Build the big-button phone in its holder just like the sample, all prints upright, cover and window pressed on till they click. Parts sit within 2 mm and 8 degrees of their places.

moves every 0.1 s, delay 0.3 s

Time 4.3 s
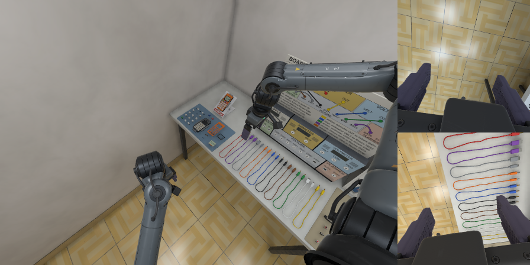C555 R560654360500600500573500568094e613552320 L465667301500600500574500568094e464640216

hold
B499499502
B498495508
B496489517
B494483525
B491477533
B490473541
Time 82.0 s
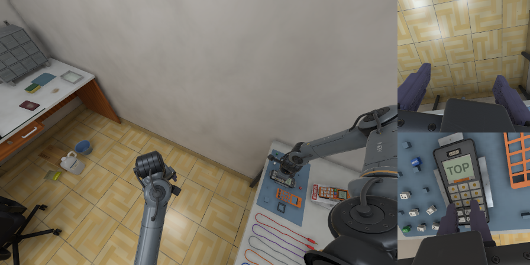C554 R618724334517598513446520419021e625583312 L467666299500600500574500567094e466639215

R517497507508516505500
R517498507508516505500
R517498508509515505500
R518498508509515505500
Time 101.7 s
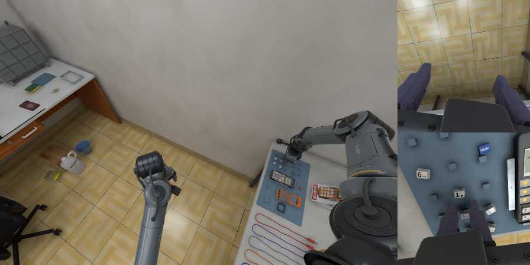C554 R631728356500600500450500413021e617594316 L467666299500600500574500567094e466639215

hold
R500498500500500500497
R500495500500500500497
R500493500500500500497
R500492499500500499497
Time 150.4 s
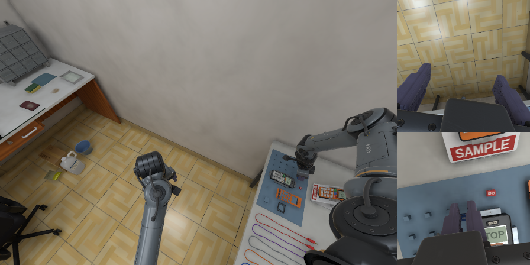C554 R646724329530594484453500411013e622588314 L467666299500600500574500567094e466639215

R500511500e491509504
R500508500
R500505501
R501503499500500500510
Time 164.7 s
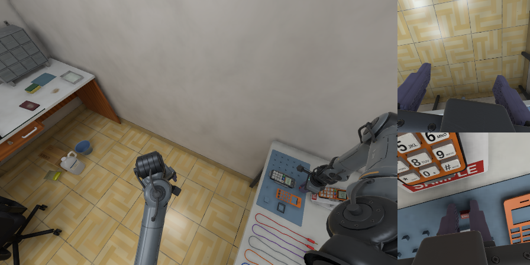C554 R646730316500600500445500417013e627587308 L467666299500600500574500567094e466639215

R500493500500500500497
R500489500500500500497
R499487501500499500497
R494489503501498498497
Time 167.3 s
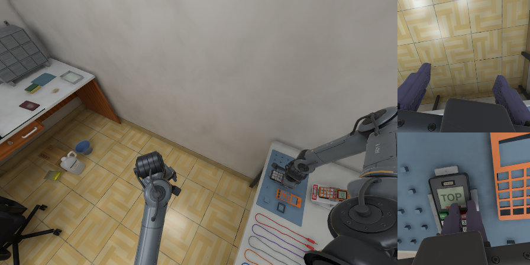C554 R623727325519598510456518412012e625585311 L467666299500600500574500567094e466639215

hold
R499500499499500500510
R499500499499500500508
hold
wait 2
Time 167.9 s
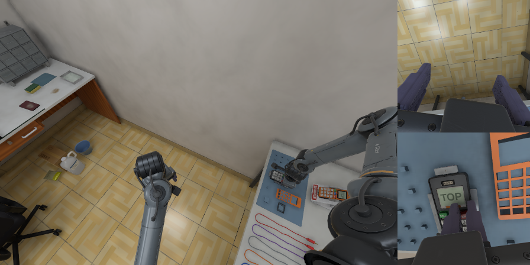C554 R623727325519598510456518412012e625585311 L467666300500600500574500567094e466639215

hold
hold
hold
hold
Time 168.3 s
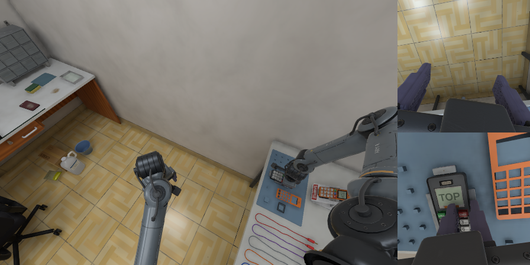C554 R622727325519598510456517412020e625585311 L467666299500600500574500567094e466639215

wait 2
R500496500
R500492497500500501500
R501492478497499506500
R501495458494499510540
R502501453493499512540
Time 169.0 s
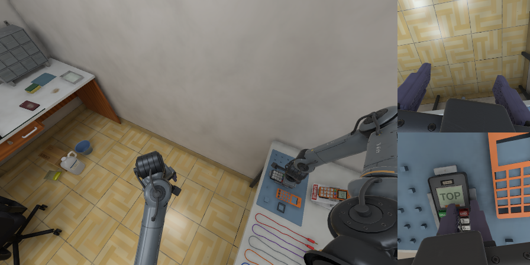C554 R622725325519598510456517412020e626584311 L467666299500600500574500567094e466639215

R501506460494499511540
R501505477497499507540
R500502493499499503540
R500500500500500500533
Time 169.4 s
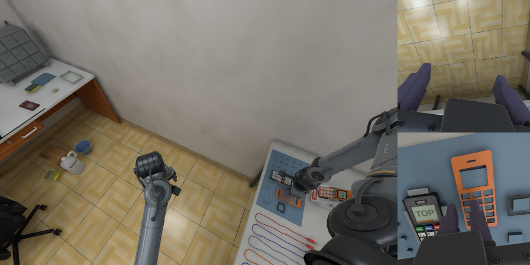C554 R623724308504600502456503410020e629579309 L467666299500600500574500567094e466639215

R499500501500500500500
R499500500
hold
hold
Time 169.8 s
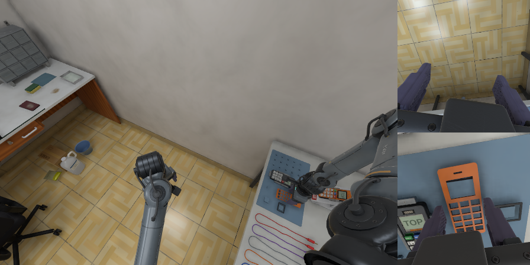C554 R623725304500600500456500410061e629580308 L467666300500600500574500567094e466639215

hold
R500504500
R500508499
R500508499
R501506500
R500503500
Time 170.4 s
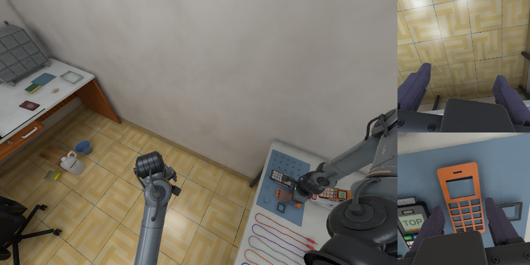C554 R623726305500600500457500410062e629581308 L467666300500600500574500567094e466639215

R500501500
R500501500500500500489
hold
hold
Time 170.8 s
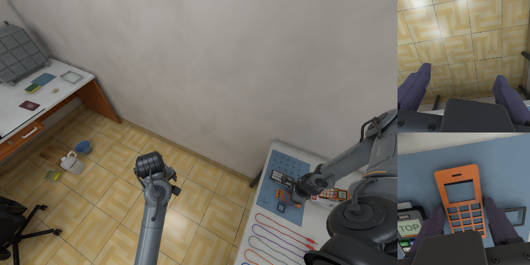C554 R623729304500600500457500410062e628584309 L467666299500600500574500567094e466639215

hold
hold
hold
hold
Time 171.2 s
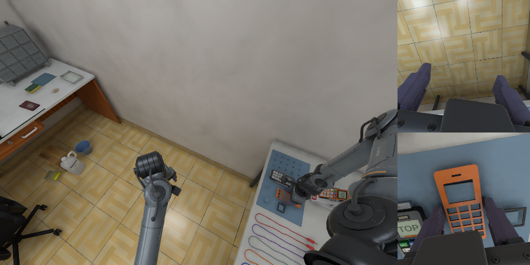C554 R623729304500600500457500410059e628584309 L467666299500600500574500567094e466639215

R500500500500500500495
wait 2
R500497500
R500495500
R500493500
R500492501
R500493507
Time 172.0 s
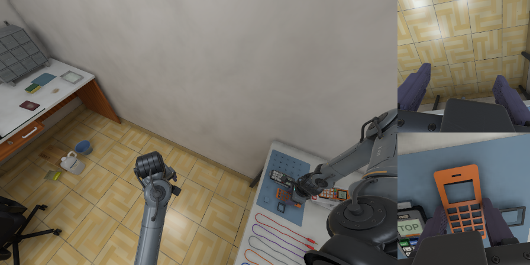C554 R623728304500600500457500410054e628583309 L467666299500600500574500567094e466639215

R500495516500501500500
R499496530500502500500
R499498541
R499500544500501500500
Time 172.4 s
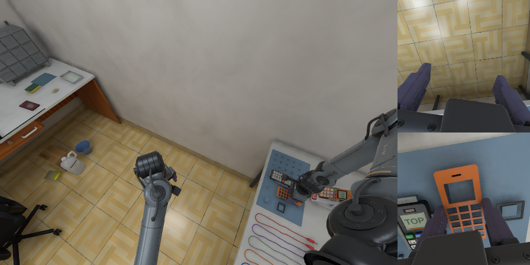C554 R623725307500600500456500410054e629580308 L467666299500600500574500567094e466639215

R498501540500501500500
R499504528500501500500
R500505517500501500500
R500504507
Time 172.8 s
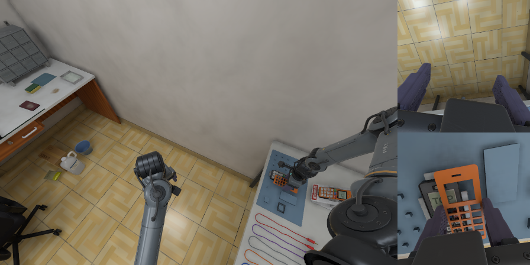C554 R622725324500600500454500411054e628580309 L467666300500600500574500567094e466639215

R500501502
hold
hold
R500501500
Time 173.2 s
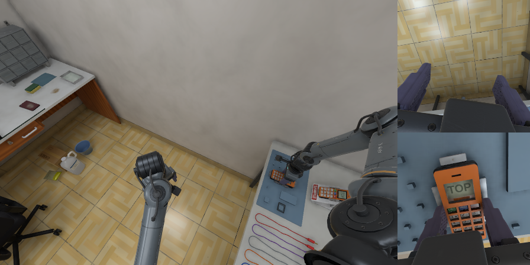C554 R622726330500600500453500412054e626583311 L467666299500600500574500567094e466639215

hold
R501502500
R501502500
R500502499
R499502499
hold
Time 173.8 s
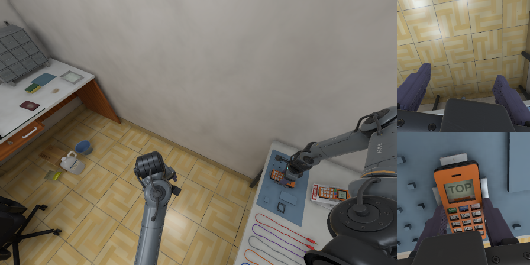C554 R622727331500600500453500412054e626584311 L467666299500600500574500567094e466639215

hold
hold
hold
R499500499
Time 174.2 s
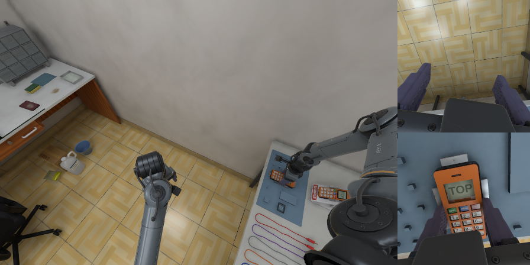C554 R623727330500600500453500412054e626584311 L467666300500600500574500567094e466639215

R499498499
R500497500
hold
hold
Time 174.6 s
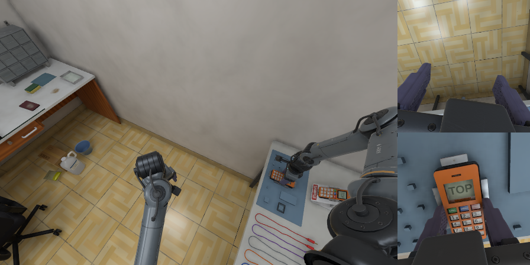C554 R622727330500600500453500412054e626584311 L467666300500600500574500567094e466639215

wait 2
R500501500
R500502500
R500503500
hold
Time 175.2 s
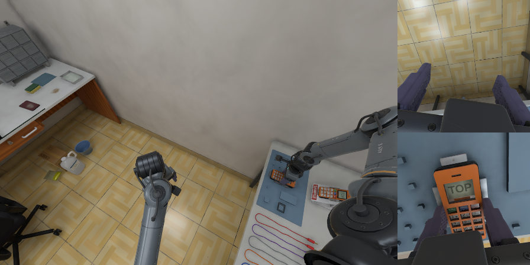C554 R622726330500600500453500412054e626583311 L467666299500600500574500567094e466639215

R500502500
hold
R499501500
hold
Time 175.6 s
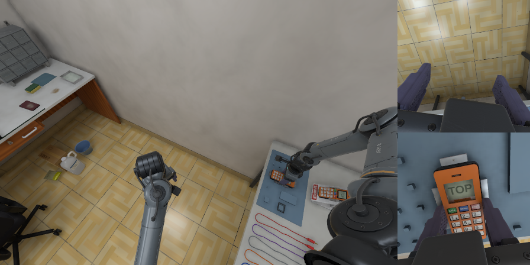C554 R622727330500600500453500412054e626584311 L467666299500600500574500567094e466639215

hold
hold
R500500500500500500510
R500500500500500500505
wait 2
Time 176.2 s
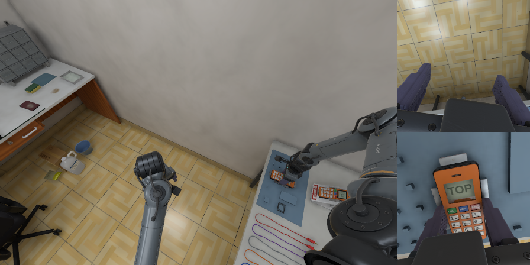C554 R622728330500600500453500412054e626585311 L467666299500600500574500567094e466639215

hold
hold
hold
hold
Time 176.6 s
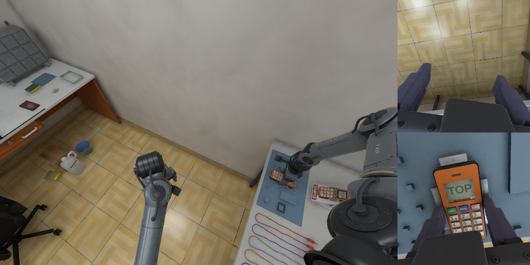C554 R622728330500600500453500412059e626585311 L467666299500600500574500567094e466639215

R500497500
R501495499500500500493
R507496497
R512499494500500500477
R513500494
R510501495
R506502497
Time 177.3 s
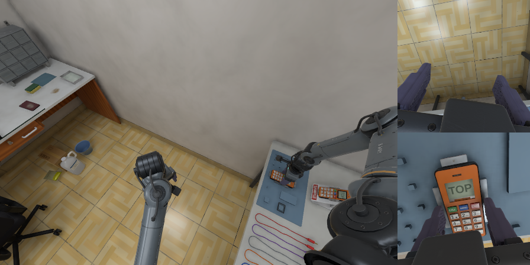C554 R623726330500600500453500412059e626583310 L467666300500600500574500567094e466639215

R502503499
R500504500
R499504500
R500505500
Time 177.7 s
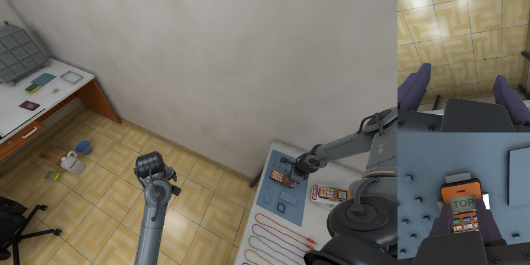C554 R628727328500600500453500412036e627583310 L467666299500600500574500567094e466639215

R499507499
R499509499
R499511499
hold
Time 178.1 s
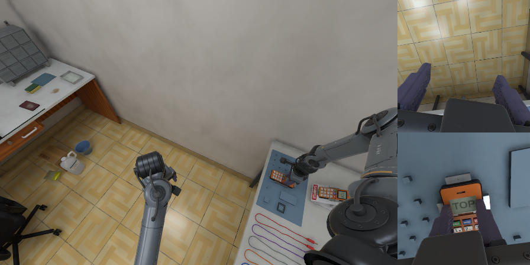C554 R628728328500600500453500412036e627584310 L467666300500600500574500567094e466639215

R499511499
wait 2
R499508499
R499504499
R499499499
R499494498500500500515
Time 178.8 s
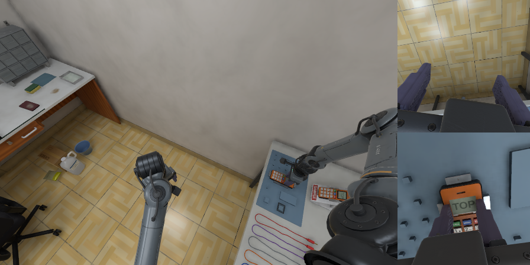C554 R628728328500600500453500411036e626584310 L467667300500600500574500567094e466639215

R497492493
R494493485
R487496470
R483497458
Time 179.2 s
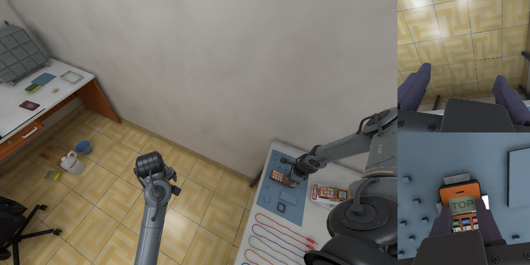C554 R628726327500600500453500411036e627583310 L467666299500600500574500567094e466639215

R481498454
R481500454
R482501456
R483502459
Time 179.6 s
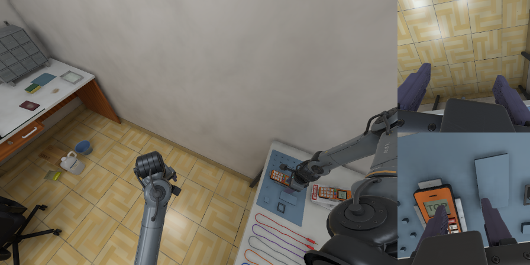C554 R623724315500600500454500411051e629579309 L467666299500600500574500567094e466639215

R487503470
R493503483
R497502494
R499501498
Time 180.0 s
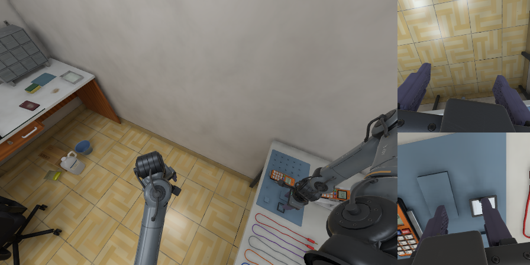C554 R614724296500600500453500411051e629581308 L467666299500600500574500567094e466639215

hold
hold
R500504499500500499500
R499508499
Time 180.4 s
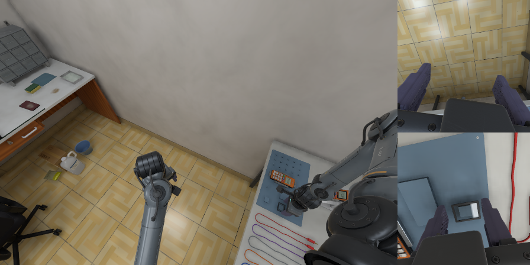C554 R612725291500600500454500411051e629583308 L467666299500600500574500567094e466639215

R499508499
R500505500
R500503500
R500502501
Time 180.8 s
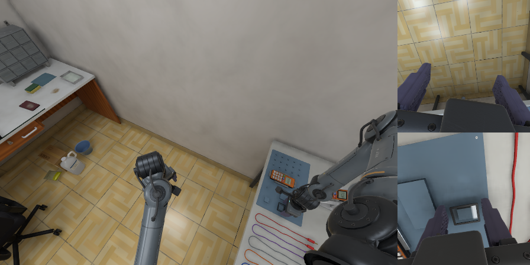C554 R612728291501600500454501411051e628585308 L467666299500600500574500567094e466639215

hold
hold
R500500500500500500489
hold
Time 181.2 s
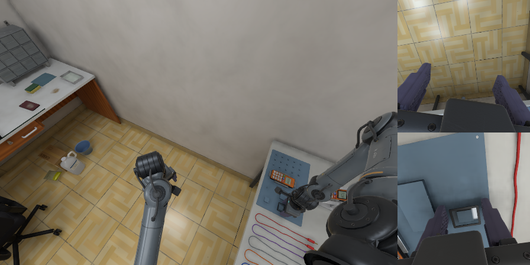C554 R612729291501600500453501411051e628587308 L467666299500600500574500567094e466639215

hold
hold
hold
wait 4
R500500500500500500495
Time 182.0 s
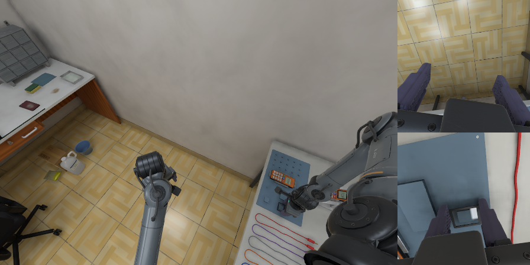C554 R612729291501600500453501411044e628587308 L467666299500600500574500567094e466639215

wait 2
R500498500
R500495500
R500493500
R501492501
R504493507500500499500
R509495516499500498500
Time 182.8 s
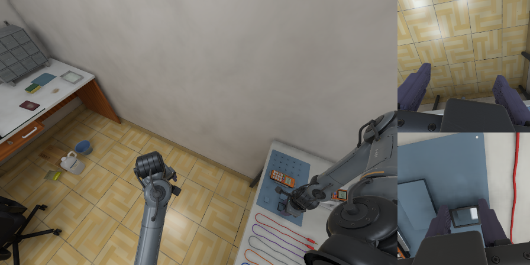C554 R612727291501600500453501411043e628586308 L467666299500600500574500567094e466639215

R516496529499500497500
R522497539500500497500
R525497544500500497500
R525499544499500497500
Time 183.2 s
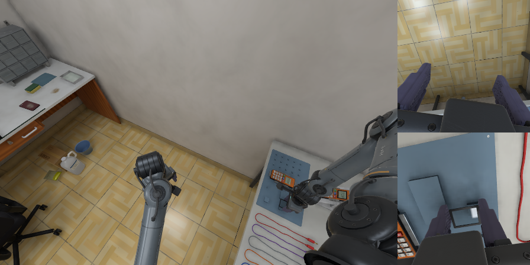C554 R615725296503600500454501411043e629582308 L467666299500600500574500567094e466639215

R524500542500500496500
R522501538500500496500
R516503528500500497500
R508504517500500498500
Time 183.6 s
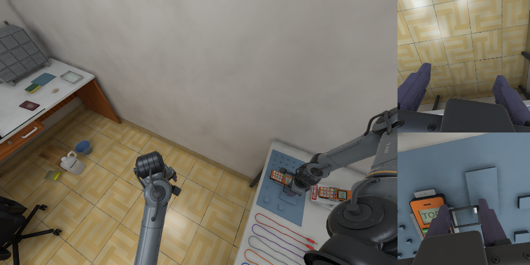C554 R626724315507600499454503411043e629579309 L467666300500600500574500567094e466639215

R504503507
hold
hold
hold
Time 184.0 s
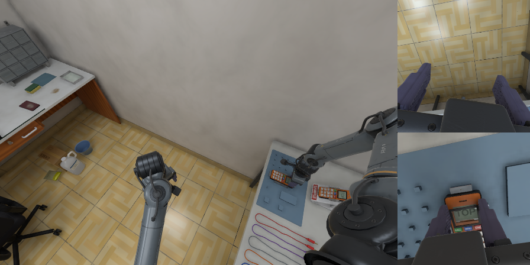C554 R632725326511599499454504412043e628582310 L467666299500600500574500567094e466639215

R500502499
R500504499
R500505500
R500503500
R499501500
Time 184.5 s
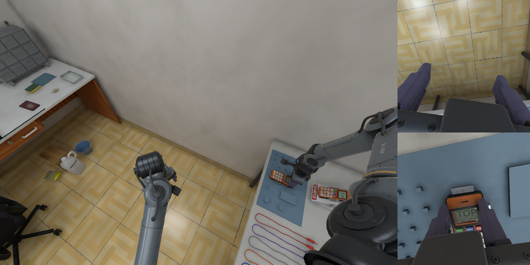C554 R632725326512599499454504411043e627583310 L467666300500600500574500567094e466639215

R498501500
R497501500
hold
hold
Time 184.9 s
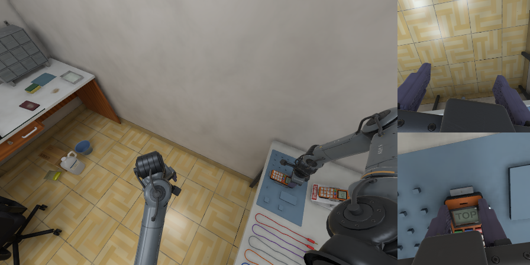C554 R632727325512599499454504411043e627584310 L467666300500600500574500567094e466639215

R499501499500500500510
R499501499500500500506
hold
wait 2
R500500500
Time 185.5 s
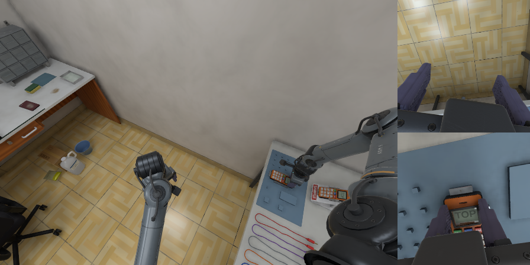C554 R632727325512599499454505412043e627584310 L467666300500600500574500567094e466639215

hold
hold
R500496500
R500493501500500501484
R498496502500500503500
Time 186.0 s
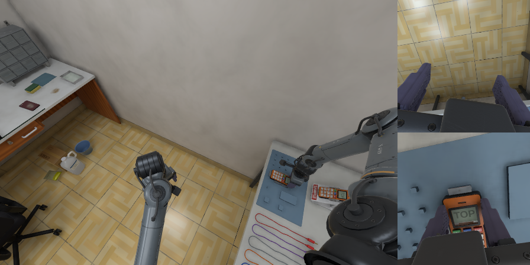C554 R631727325512599499454504412049e627584310 L467666299500600500574500567094e466639215

R495500503501501506500
R493502503501501507500
R495502503500500507500
R497503502
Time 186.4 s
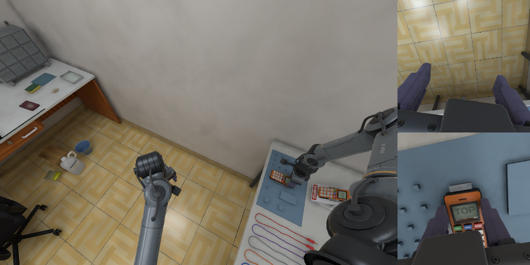C554 R631725326508600499453503412049e627582310 L467666300500600500574500567094e466639215

R500504501
R499504500
R500504500
R500505500
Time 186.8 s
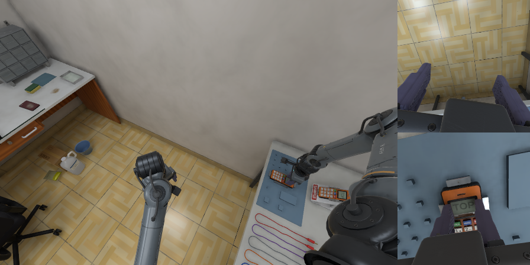C554 R629726327501600500453500412033e627583309 L467666300500600500574500567094e466639215

R500507500
R500509499
R500510499
R500511499
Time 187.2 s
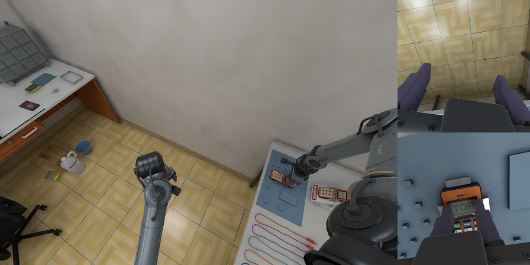C554 R629727327500600499453500412033e627584310 L467666300500600500574500567094e466639215

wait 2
R500506499
R500501499
R500496499
R499492500500500500540
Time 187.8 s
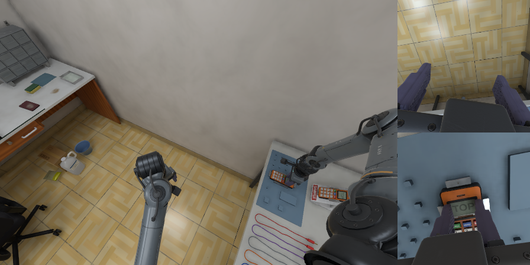C554 R629728327500600499453500412033e627584309 L467667300500600500574500567094e466639215

R496488503501500500540
R491486506500500500540
R483478509500500500540
R477471513500500500540
